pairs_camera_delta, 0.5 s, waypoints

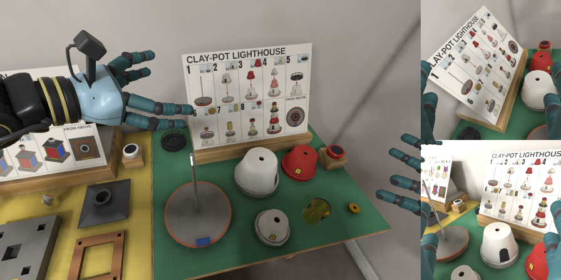R 322 44 333, -74 -45 50, 67 -48 56, 112, tips 19 -66 131, 19 66 131, -19 66 131, -19 -66 131. L -83 -89 341, 72 -27 64, 55 78 -29, 112, tips 19 66 131, 19 -66 131, -19 -66 131, -19 66 131. Base. Camera 1331, 0 -67 -74

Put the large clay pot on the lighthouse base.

R: position x=+0 y=+0 z=+0 | L: position x=+91 y=-4 z=+25 rotation rx=-5.6 ry=+2.7 rz=+4.4 | base forward=+0 left=+0 turn_left=+0.0
